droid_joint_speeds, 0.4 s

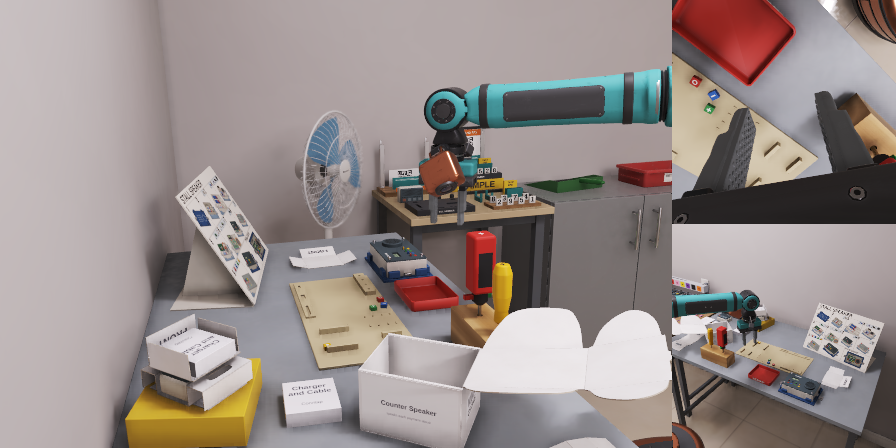R joints 40 -5 98 0 87 -90, 480 -351 208, 0 0 -100, -77 64 0, 45. Camera 998 720 515, -24 -94 -26, -96 26 -4

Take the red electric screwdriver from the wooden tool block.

[-0.46, -0.17, 0.06, 0.00, 0.12, -0.38, 0.50]
